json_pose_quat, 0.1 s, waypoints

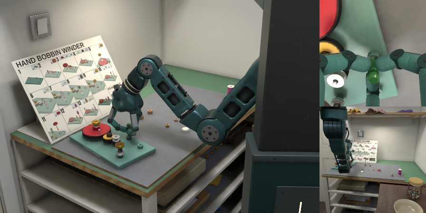R 222 448 50, 5 3 -100, -1 -100 -3, 9, tips 0 -12 135, 11 6 136, -11 7 135. Base. Camera -954 266 664, 91 6 -40, 6 -100 -2
{"arm": {"position": [0.222, 0.448, 0.050], "rotation": [0.016, -1.000, 0.005, -0.025], "gripper": 0.009, "thumb": [0.000, -0.012, 0.135], "index": [0.011, 0.006, 0.136], "middle": [-0.011, 0.007, 0.135]}, "base": [0.000, 0.000, 0.000]}

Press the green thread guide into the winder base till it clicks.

{"arm": {"position": [0.222, 0.450, 0.050], "rotation": [0.015, -1.000, 0.005, -0.025], "gripper": 0.000, "thumb": [0.000, -0.004, 0.129], "index": [-0.002, 0.000, 0.126], "middle": [0.003, 0.000, 0.125]}}
